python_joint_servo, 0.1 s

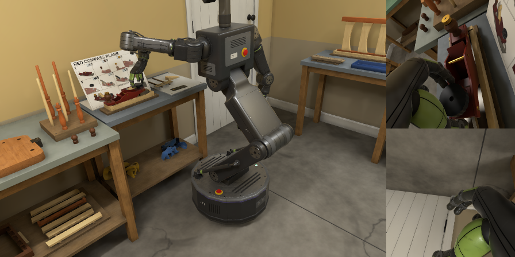R joints -11 26 -69 51 -68 -64 -11, 181 -362 434, 81 -59 4, 15 13 -98, 70, tips 15 5 124, 24 89 125, 6 90 126, -10 40 66, -22 39 60. L joints 104 41 -118 98 87 -106 161, 450 309 865, -1 1 -100, 30 -96 -1, 61, tips 16 -9 124, 23 -85 125, 6 -85 125, -10 -41 66, -22 -39 59. Torso joints 342. Base. Camera -1033 1173 1443, 67 -57 -48, -68 -73 -7
right.servo_j([-0.185, 0.452, -1.213, 0.882, -1.188, -1.113, -0.195])
right.gripper.move(0.070)
right.move_thumb(0.015, 0.005, 0.124)
right.move_index(0.024, 0.089, 0.125)
right.move_middle(0.006, 0.090, 0.126)
right.move_ring(-0.010, 0.040, 0.066)
right.move_little(-0.022, 0.039, 0.060)
left.servo_j([1.823, 0.714, -2.055, 1.715, 1.510, -1.857, 2.806])
left.gripper.move(0.061)
left.move_thumb(0.016, -0.009, 0.124)
left.move_index(0.023, -0.085, 0.125)
left.move_middle(0.006, -0.085, 0.125)
left.move_ring(-0.010, -0.041, 0.066)
left.move_little(-0.022, -0.039, 0.059)
torso.move(0.342)
base.move(0.000, 0.000, 0.000)

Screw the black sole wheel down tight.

right.move_thumb(0.015, 0.004, 0.125)
right.move_index(0.024, 0.089, 0.126)
right.move_little(-0.021, 0.039, 0.060)
left.servo_j([1.823, 0.714, -2.054, 1.716, 1.509, -1.857, 2.804])
left.gripper.move(0.052)
left.move_thumb(0.015, -0.014, 0.124)
left.move_index(0.023, -0.080, 0.125)
left.move_middle(0.006, -0.080, 0.125)
left.move_little(-0.021, -0.040, 0.059)
